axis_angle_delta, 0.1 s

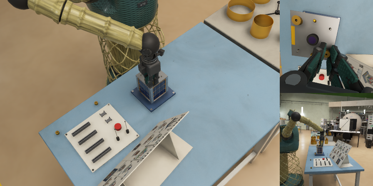R 658 -215 1045, 0 1 -100, 100 4 0, 13. Base. Camera 1339 -561 2056, -53 22 -82, 49 87 -8

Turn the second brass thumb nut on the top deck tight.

position: 0.0 -0.1 -0.1; rotation: -0.02 0.00 -1.00 28.0; gripper: 0.0
base: 0.0 0.0 0.0
